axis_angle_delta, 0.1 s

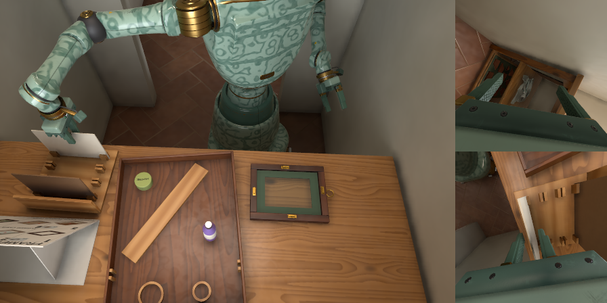R 208 -706 949, -1 -1 -100, 89 -46 0, 29. L 295 265 704, 82 2 -57, 57 2 82, 110. Base. Camera 916 -476 1800, -47 19 -86, 39 92 -1

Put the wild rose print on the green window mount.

right position: 0.1 0.1 0.1; rotation: -0.50 -0.86 0.00 0.5; gripper: 0.0
left position: 0.0 0.0 0.0; rotation: -0.73 0.55 0.41 0.1
base: 0.0 0.0 0.0
